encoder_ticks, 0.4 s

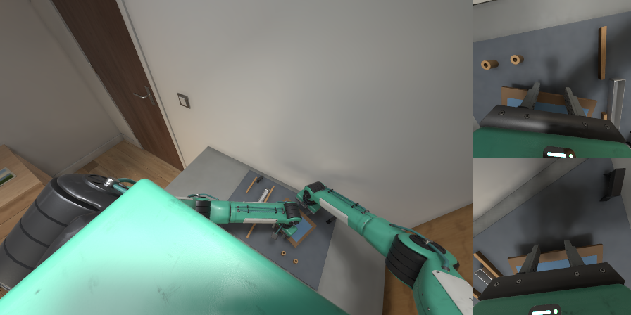R joints 55 7 -101 48 68 -56 -107, 623 -57 59, 5 -2 -100, -35 -94 0, 51. L joints 25 8 -63 74 28 -83 34, 452 6 56, -6 3 -100, 35 94 0, 51. Torso joints 907. Base. Head 32 50. Camera 122 41 934, 54 34 -77, 53 -85 0
2678,2124,896,2591,2819,1416,829,51,2328,2142,1336,2888,2362,1105,2433,51,907,0,0,2048,2414,2617

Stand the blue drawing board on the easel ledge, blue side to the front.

2648,2075,899,2502,2837,1444,682,50,2304,2111,1354,2838,2326,1148,2515,50,908,0,0,2048,2414,2616
